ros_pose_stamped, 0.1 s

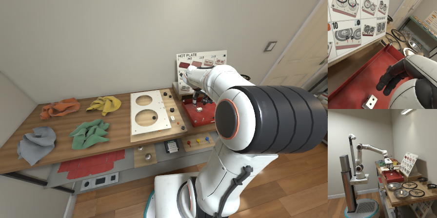R 577 -156 97, 2 -1 -100, 34 -94 1, 48, tips 22 32 177, 33 101 178, 9 101 178, -14 58 91, -31 56 84. Base. Head -5 45. Camera 22 149 621, 70 -6 -71, -9 -100 0
pose: {position: {x: 0.5768, y: -0.1560, z: 0.0975}, orientation: {x: 0.985, y: 0.174, z: 0.008, w: 0.006}}
gripper: {position: 0.0483}
thumb: {thumb_x: 0.0216, thumb_y: 0.0317, thumb_z: 0.1767}
index: {index_x: 0.0335, index_y: 0.1013, index_z: 0.1783}
middle: {middle_x: 0.0092, middle_y: 0.1013, middle_z: 0.1783}
ring: {ring_x: -0.0141, ring_y: 0.0578, ring_z: 0.0908}
little: {little_x: -0.0305, little_y: 0.0556, little_z: 0.0840}
base: {forward: 0.0000, left: 0.0000, turn_left: 0.000}
head: {pan: -0.087, tilt: 0.787}

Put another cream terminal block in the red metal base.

pose: {position: {x: 0.5635, y: -0.1223, z: 0.1238}, orientation: {x: 0.955, y: 0.296, z: 0.009, w: 0.005}}
gripper: {position: 0.0485}
thumb: {thumb_x: 0.0217, thumb_y: 0.0320, thumb_z: 0.1766}
index: {index_x: 0.0334, index_y: 0.1015, index_z: 0.1783}
middle: {middle_x: 0.0091, middle_y: 0.1008, middle_z: 0.1782}
ring: {ring_x: -0.0141, ring_y: 0.0578, ring_z: 0.0938}
little: {little_x: -0.0302, little_y: 0.0557, little_z: 0.0839}
head: {pan: -0.087, tilt: 0.784}
